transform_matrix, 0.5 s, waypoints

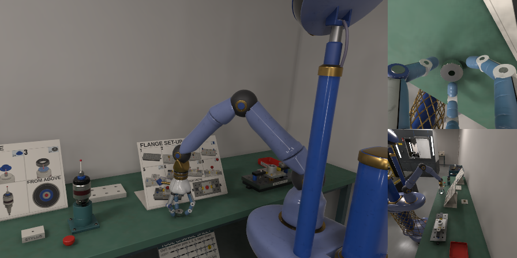R 437 291 24, 0 1 -100, 26 -97 0, 50, tips 0 -33 146, 29 17 147, -29 17 146. Base. Camera -517 850 641, 82 -53 -23, -53 -85 5
matrix: 0.966 0.258 0.003 0.437 0.258 -0.966 0.006 0.291 0.005 -0.005 -1.000 0.024; gripper: 0.050; thumb: 0.000 -0.033 0.146; index: 0.029 0.017 0.147; middle: -0.029 0.017 0.146
base: 0.000 0.000 0.000

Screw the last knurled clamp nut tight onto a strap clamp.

matrix: 0.966 0.257 0.004 0.437 0.257 -0.966 0.006 0.291 0.005 -0.005 -1.000 0.024; gripper: 0.037; thumb: 0.000 -0.026 0.146; index: 0.022 0.013 0.146; middle: -0.023 0.014 0.146
